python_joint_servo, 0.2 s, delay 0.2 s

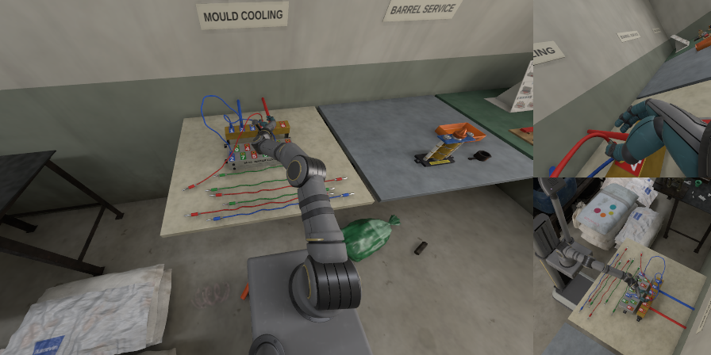R joints 6 69 31 56 38 -45 27, 796 41 154, 94 30 -16, 30 -95 0, 28, tips 12 19 105, 20 60 105, 6 60 105. Torso joints 558. Base. Head -9 52. Camera 14 146 674, 62 -9 -78, -15 -99 0
arm.servo_j([0.103, 1.212, 0.535, 0.982, 0.670, -0.790, 0.473])
arm.gripper.move(0.028)
arm.move_thumb(0.012, 0.019, 0.105)
arm.move_index(0.020, 0.060, 0.105)
arm.move_middle(0.006, 0.060, 0.105)
torso.move(0.558)
base.move(0.000, 0.000, 0.000)
head.move(-0.149, 0.899)

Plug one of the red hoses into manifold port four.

arm.servo_j([0.231, 0.938, 0.530, 1.270, 0.903, -0.605, 0.172])
arm.gripper.move(0.029)
arm.move_thumb(0.013, 0.018, 0.104)
arm.move_middle(0.005, 0.060, 0.105)
